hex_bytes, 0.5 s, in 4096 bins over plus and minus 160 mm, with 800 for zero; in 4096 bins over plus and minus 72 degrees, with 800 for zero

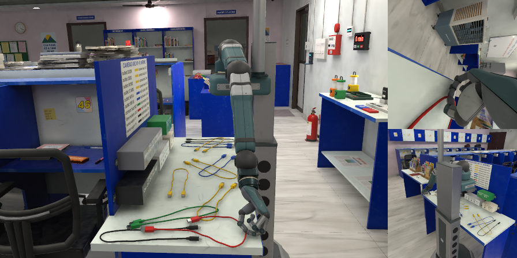R 140 539 843, -52 74 -41, 68 7 -73, 0, tips 18 36 107, 22 49 108, 6 45 63. Base. Camera 546, -1 24 97, 100 3 0

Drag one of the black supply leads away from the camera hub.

8008008008008008009517C267888C7AEA338898007EC88D800800800
